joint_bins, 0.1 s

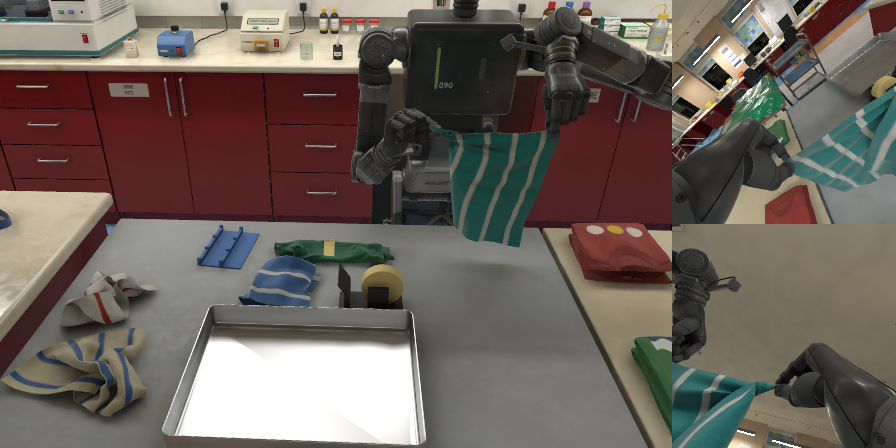R joints 8 4 -2 114 139 -30 -115, 482 -114 1095, 81 57 17, -14 -10 99, 0, tips 15 43 125, 18 53 126, 7 45 63, -10 43 56, -22 42 51. L joints 88 37 -61 120 52 -102 68, 482 121 1096, 18 0 -98, -98 1 -18, 0, tips 17 -40 124, 17 -54 124, 7 -45 63, -10 -43 56, -22 -42 51. Torso joints 276. Base. Camera 1579 -262 1520, -86 -4 -51, -5 100 0

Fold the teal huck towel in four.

128 128 128 128 128 128 128 0 128 128 128 128 128 128 128 128 128 128 128 128 128 128 128 128 128 128 128 128 128 128 0 128 128 128 128 128 128 128 128 128 128 128 128 128 128 128 128 128 128 128
